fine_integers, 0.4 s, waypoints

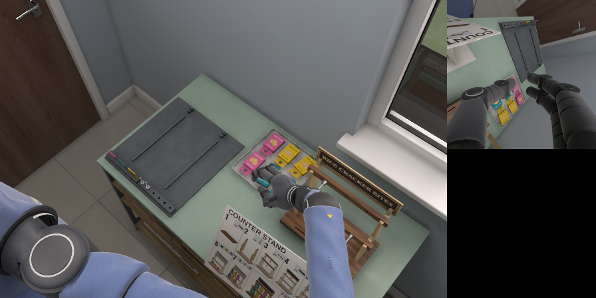R 629 -400 330, 24 71 -67, 49 50 71, 20, tips 0 -22 177, 15 20 178, -15 20 178. Base. Camera 18 -694 1620, 43 31 -85, 52 -85 -4
62879,-39976,32961,8883,27177,12808,1958,0,-2196,17683,1517,2010,17780,-1517,2016,17785,0,0,0

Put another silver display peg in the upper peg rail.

58292,-26008,30737,13996,23984,16295,1955,0,-2199,17680,1517,1955,17779,-1517,2015,17784,-2,1,1
